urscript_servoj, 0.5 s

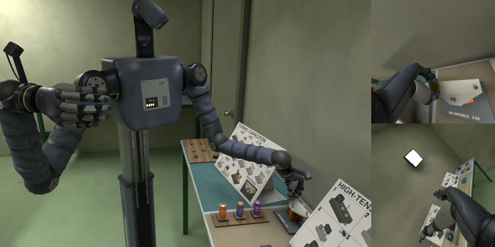R joints 13 36 44 129 91 -77 74, 423 -316 602, 32 95 -4, 95 -32 -1, 96, tips 15 -12 123, 21 106 124, 4 106 125, -13 107 122, -28 104 102. L joints 16 12 2 81 -26 -93 79, 507 420 85, -1 0 -100, -6 -100 0, 21, tips 16 -29 124, 24 -65 125, 6 -65 125, -10 -40 58, -21 -40 53. Torso joints 929. Base. Camera 939 -495 711, -75 58 -32, 62 79 0
servoj([0.2226, 0.6282, 0.7751, 2.2588, 1.5876, -1.3482, 1.2976]) # right
rq_move(0) # right
set_thumb([0.015, -0.012, 0.123]) # right
set_index([0.021, 0.106, 0.124]) # right
set_middle([0.004, 0.106, 0.125]) # right
set_ring([-0.013, 0.107, 0.122]) # right
set_little([-0.028, 0.104, 0.102]) # right
servoj([0.2855, 0.2074, 0.0341, 1.4134, -0.4489, -1.6194, 1.3822]) # left
rq_move(200) # left
set_thumb([0.016, -0.029, 0.124]) # left
set_index([0.024, -0.065, 0.125]) # left
set_middle([0.006, -0.065, 0.125]) # left
set_ring([-0.010, -0.040, 0.058]) # left
set_little([-0.021, -0.040, 0.053]) # left
set_torso([0.929])
set_base([0.000, 0.000, 0.0000])

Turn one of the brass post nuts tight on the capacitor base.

servoj([0.2253, 0.6304, 0.7698, 2.2583, 1.5837, -1.3460, 1.3004]) # right
servoj([0.0587, 0.4826, -0.0350, 1.6241, 0.0492, -1.1792, 0.7605]) # left
rq_move(239) # left
set_thumb([0.015, -0.037, 0.122]) # left
set_index([0.023, -0.063, 0.125]) # left
set_middle([0.006, -0.063, 0.124]) # left
set_ring([-0.010, -0.041, 0.056]) # left
set_little([-0.021, -0.041, 0.051]) # left
set_base([0.000, 0.000, -0.0003])
